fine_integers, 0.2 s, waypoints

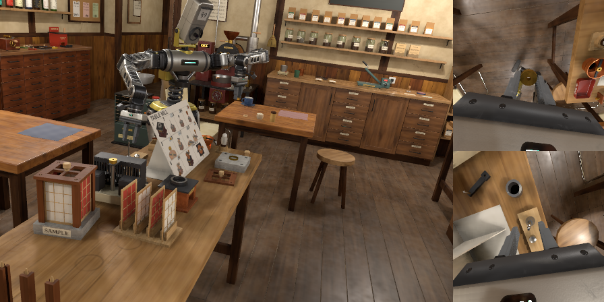R 552 -548 120, 14 -22 -97, -84 -54 0, 40. L 344 200 243, 0 0 -100, 34 -94 0, 32. Base. Camera 2044 -1188 663, -74 59 -33, 59 80 11
55201,-54799,12028,26286,-14430,3469,4033,34406,19970,24287,-30922,-5408,-53,3216,0,0,0

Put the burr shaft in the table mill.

55199,-54798,9628,26278,-14439,3507,4033,34383,19964,24318,-30922,-5408,-55,2219,-1,-1,-1
